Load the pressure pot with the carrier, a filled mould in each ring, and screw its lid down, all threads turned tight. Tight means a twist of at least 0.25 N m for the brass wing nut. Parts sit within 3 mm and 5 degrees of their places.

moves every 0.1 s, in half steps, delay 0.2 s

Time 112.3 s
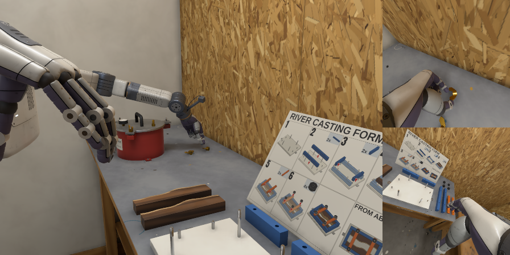C514 R460523333500600500599500512096t515488623i521606624m504606625r487607622l472604602e381530306 L509600593535590473476481405011t515471625i515435626m506456574r490460566l478461560e406530575

L505522496
L502512499
hold
hold
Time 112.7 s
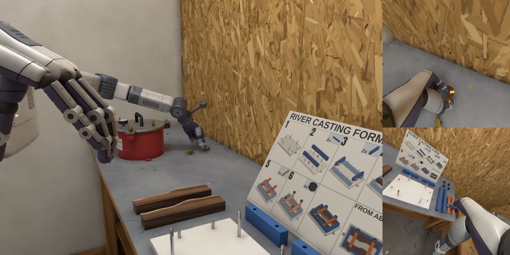C514 R460523333500600500599500512096t515488623i521606624m504606625r487607622l472604602e381531306 L510605592535590473476481405008t515470625i515437626m506456574r490460566l478461560e408533573

hold
Lt500494500i501506500
hold
Lt500494500i501507500
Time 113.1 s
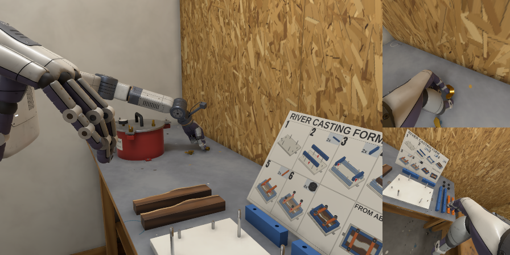C514 R460523333500600500599500512096t515488623i521606624m504606625r487607622l472604602e381531306 L510606592535590473476481405007t515469625i515437626m506456574r490460566l478461560e408533573

Lt500497499i500504499
Lt501492497i501508497m500500498r500500498l501500499
Lt501488495i502512495m500500497r500500497l501500497
Lt501490497i502508497m500500497
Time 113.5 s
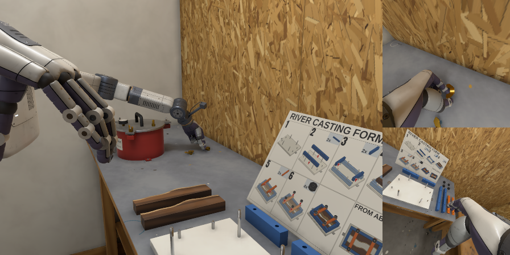C514 R460523333500600500599500512096t515488623i521606624m504606625r487607622l472604602e381531306 L510606592535590473476481405003t515467625i516441626m506456574r490460566l478461560e408533573

Lt501494498i501505498m500500497r500500497l501500497
Lm500500497r500500497l500500497
Lm500500497
Lm500500497r500499498l500499498
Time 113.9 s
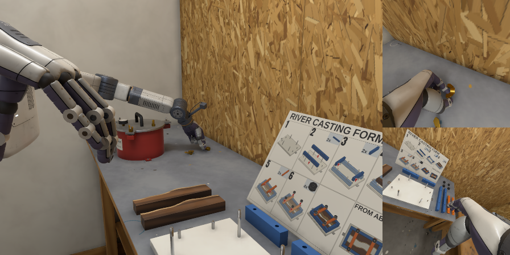C514 R460523333500600500599500512096t515488623i521606624m504606625r487607622l472604602e381531306 L510606592535590473476481405002t515466624i516441626m506456571r490460563l479461556e408533573

L500498500
L500490500
L497480500
L489458502502504506500
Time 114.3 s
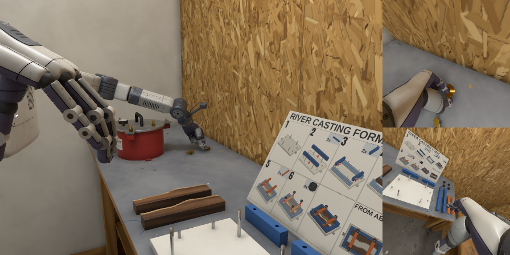C514 R460523333500600500599500512096t515488623i521606624m504606625r487607622l472604602e381531306 L510606592535590473476481405002t515466624i516441625m506456567r490459560l479460554e408533573

L477438504506508510500
L460418508512514516500
L447408506514520519500
L438402508515522524500i501506498r500499499e457450527
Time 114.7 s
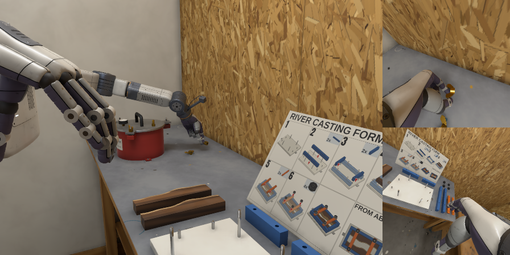C514 R460523333500600500599500512096t515488623i521606624m504606625r487607622l472604602e381530306 L508597592530592474474482405002t515466624i516441625m506456567r490459560l479460554e406530575

L437400507517522525500t501492498i501508498m500500499e459452522
L437404507518522524500t501491498i501509498m500500498r500499498l500499499e456456519
L437404507519522526500t501490497i501510497m500500497r500499498l500499498e461464515
L436402508521522524500t501489497i501511496r500499498e459464514
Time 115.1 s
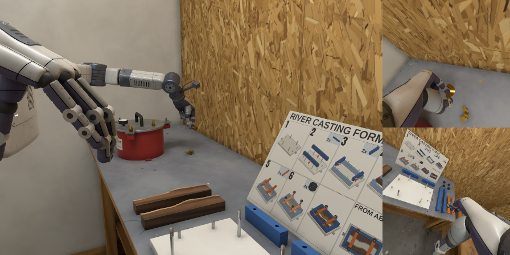C514 R460523333500600500599500512096t515488623i521606624m504606625r487607622l472604602e381530306 L495579594513598482463488408002t515466624i516441626m506456567r490459559l479460554e398521580

L436404508521520524500t502488496i502512495m500499498r500499498l500499498
L431412506522520523500i502512496m500499498
L426424506527522525500
L414448508532526528500
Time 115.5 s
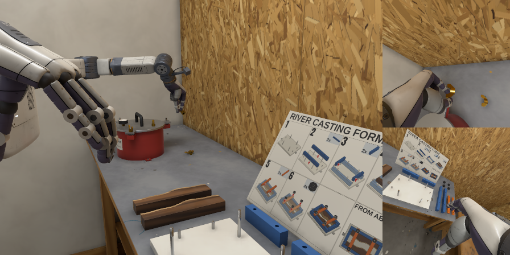C514 R460523333500600500599500512096t515488623i521606624m504606625r487607622l472604602e381531306 L482560596495600495452494412002t515465624i516442625m506455564r490457557l478458551e389514583

L403472510536526530500
L394490509539528530500
L389500509543528529500
L386512508545526527500
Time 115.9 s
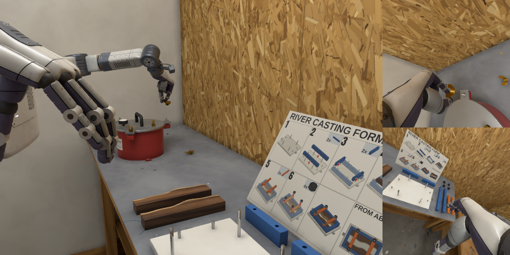C514 R460523333500600500599500512096t515488623i521606624m504606625r487607622l472604602e381531306 L464551598479596519438502421002t515465624i516442626m506455563r490457556l478458551e379511585

L386520508546524526500
L390530510545522522500
L390538510545522519500
L389544511546520516500e400480475
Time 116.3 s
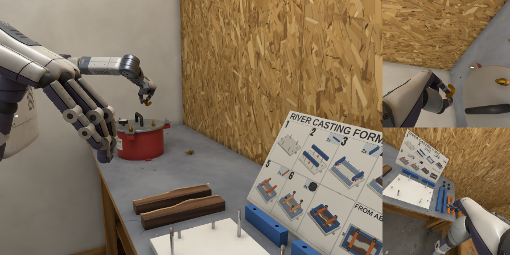C514 R460523333500600500599500512096t515488623i521606624m504606625r487607622l472604602e381531306 L442552601469580551424512436002t515465624i516442626m506455563r490457556l478458551e361511585

L390546510546520513500e411476471
L400546510543516510500
L416542506536514508500
L446534504525510505500
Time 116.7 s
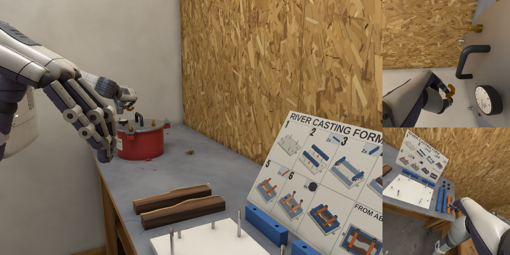C514 R460523333500600500599500512096t515488623i521606624m504606625r487607622l472604602e381531306 L420560604471557577415521452002t515465624i516442626m506455563r490457556l478458551e342507580

L471524504
L490512503
hold
L500502500500500500500
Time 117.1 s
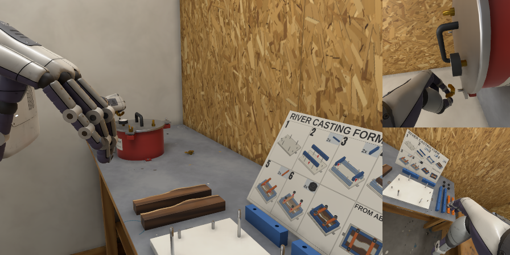C514 R460523333500600500599500512096t515488623i521606624m504606625r487607622l472604602e381531306 L411566605474544586412525460002t515465624i516442626m506455563r490457556l478458551e336503578

L500500500
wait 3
L500500500502500496500
L500502500502500493500
L497504500504500486500
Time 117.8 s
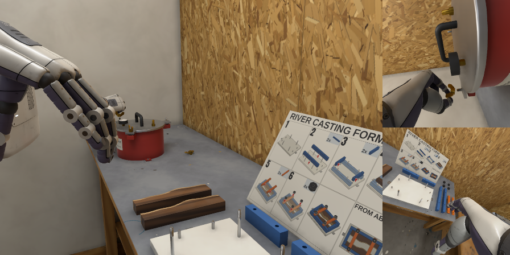C514 R460523333500600500599500512096t515488623i521606624m504606625r487607622l472604602e381531306 L411566606474544586412525460002t515465624i516442626m506455563r490457556l478458551e336503578

L497504500504500480500t501489497
L497504500506500476500
L497504500506500476500
L497506500506500479500
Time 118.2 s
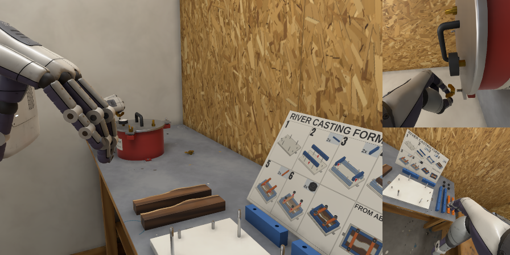C514 R460523333500600500599500512096t515488623i521606624m504606625r487607622l472604602e381531306 L410566606478544587414533461002t515465624i516442626m506455563r490457556l478458551e337503578

L497508500504500483500
L499510498504500489500
L499510498
L500510500500500497500
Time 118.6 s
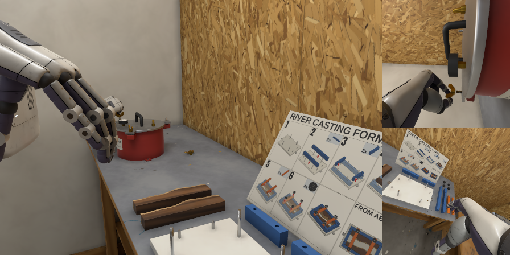C514 R460523333500600500599500512096t515488623i521606624m504606625r487607622l472604602e381531306 L410568606484544588420547463002t515465624i516442626m506455563r490457556l478458551e338504579

hold
L500504500
hold
hold
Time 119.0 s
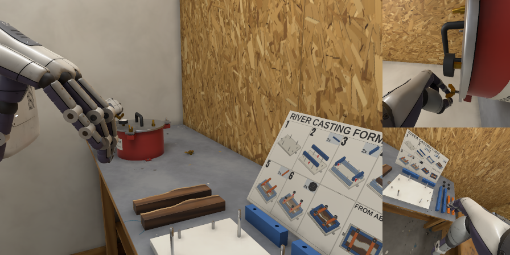C514 R460523333500600500599500512096t515488623i521606624m504606625r487607622l472604602e381531306 L410569606486544589421549463002t515465624i516442626m506455563r490457556l478458551e340505579

hold
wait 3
L500502500
L500504500
L500506500
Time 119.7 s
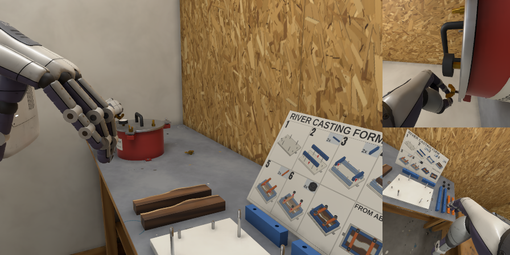C514 R460523333500600500599500512096t515488623i521606624m504606625r487607622l472604602e381531306 L410570606485544589421549463002t515465624i516442626m506455563r490457556l478458551e340505580

L500506500t502491498i501509497
Lt501497499i501503499
L500502500t500501500i500499500
Lt500503500i500497500
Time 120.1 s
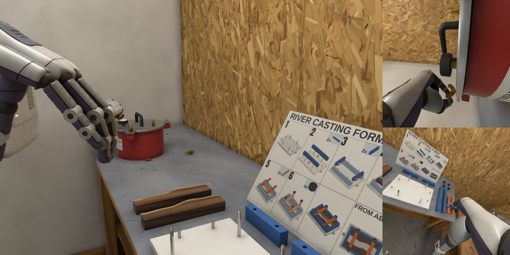C514 R460523333500600500599500512096t515488623i521606624m504606625r487607622l472604602e381531306 L410571606485544589421549463002t515466625i516442626m506455563r490457556l478458551e341505580

Lt500505500i499495500
Lt500506500i499493500m500502503r500501502l501502502
Lt500503500i499495500m500501504r500502506l500501502
Li499498500m500501507r500502506l500502506
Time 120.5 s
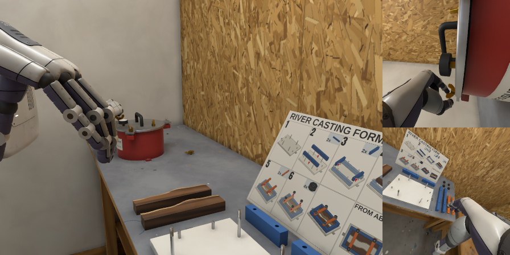C514 R460523333500600500599500512096t515488623i521606624m504606625r487607622l472604602e381531306 L410571606485544589421549463008t515470625i516438626m506455563r490457556l478458551e341505580

L502498499t500499500m500500504r500501503l500501504
L502490493i500501500m500502504r500500502
L502480487t500504500i500496500m500501504r500500502l501500502
L503472485t500516500i500484500
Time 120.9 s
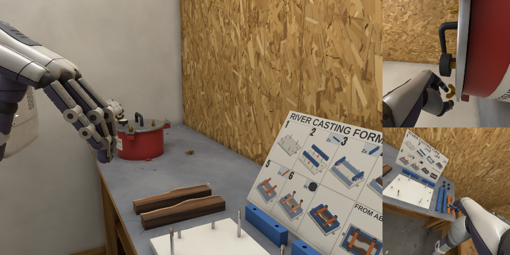C514 R460523333500600500599500512096t515488623i521606624m504606625r487607622l472604602e381531306 L410571605485544589421549463011t515472625i515434626m506456569r490459562l478460556e341505580

L505472485r500500502
L504482489m500499502r500500502l500500502
Li500497499
L500500500
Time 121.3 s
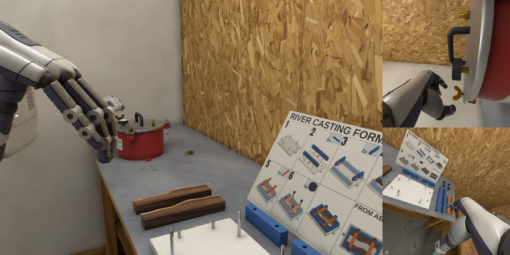C514 R460523333500600500599500512096t515488623i521606624m504606625r487607622l472604602e381531306 L411566603485544589421549463031t515485625i515420626m506457573r490459565l479460558e339504579

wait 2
L498500501
L500498506499498498500e492506497
L498496513497492497500e490506498
L497494524498486494500e493514498
